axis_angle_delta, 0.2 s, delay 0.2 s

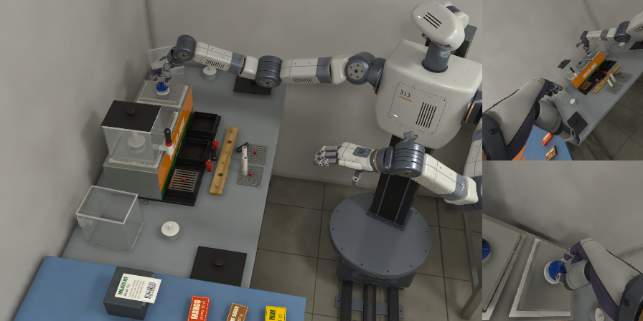R 302 -918 218, 1 -3 -100, 10 -99 3, 3, tips 14 34 124, 18 59 125, 7 45 63, -10 43 56, -22 42 50. L 572 -84 459, 0 -36 -93, 0 93 -36, 96, tips 15 12 123, 21 -106 124, 4 -106 125, -13 -107 122, -28 -104 102. Base. Camera 1542 194 1527, -59 -35 -73, -52 85 1

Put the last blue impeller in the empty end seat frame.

right position: 0.1 -0.2 -2.6; rotation: 0.90 0.44 0.01 1.2; gripper: 0.0; thumb: 0.4 1.9 -0.7; index: 0.1 -2.0 -0.8; middle: 0.0 0.0 0.0; ring: 0.0 0.0 0.0; little: 0.1 0.0 0.0
left position: 0.0 0.0 0.0
base: 0.0 0.0 0.0
